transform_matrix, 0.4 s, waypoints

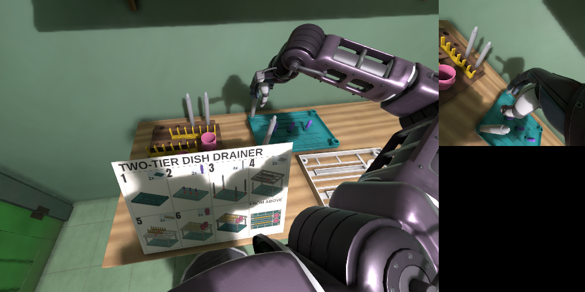R 451 -330 260, -1 -1 -100, 99 -17 -1, 32, tips 12 17 105, 20 62 105, 5 62 105, -8 34 55, -18 32 50. Base. Camera 118 -36 564, 56 -27 -78, -43 -90 0
matrix: 0.168 0.986 -0.011 0.451 0.986 -0.168 -0.005 -0.330 -0.007 -0.010 -1.000 0.260; gripper: 0.032; thumb: 0.012 0.017 0.105; index: 0.020 0.062 0.105; middle: 0.005 0.062 0.105; ring: -0.008 0.034 0.055; little: -0.018 0.032 0.050
base: 0.000 0.000 0.000

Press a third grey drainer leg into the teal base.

matrix: 0.185 0.983 -0.001 0.568 0.983 -0.185 -0.003 -0.226 -0.003 0.000 -1.000 0.275; thumb: 0.013 0.017 0.105; little: -0.018 0.032 0.049
